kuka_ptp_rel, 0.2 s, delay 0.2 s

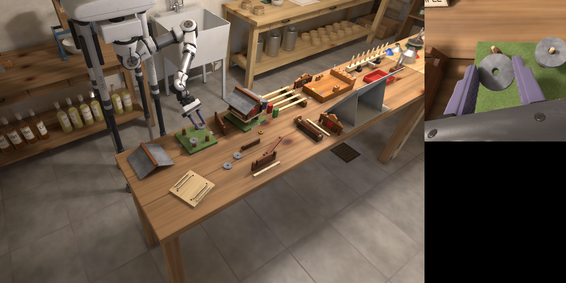R joints -89 105 111 138 145 53 -90, 679 176 925, 68 18 -71, 26 -97 0, 40. Torso joints 675. Base. Camera 1656 -376 1873, -61 39 -69, 54 84 0

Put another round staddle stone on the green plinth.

PTP_REL {A1 1.61, A2 -0.39, A3 0.27, A4 -2.65, A5 -0.70, A6 -0.88, A7 0.76}
GRIP(31.5)
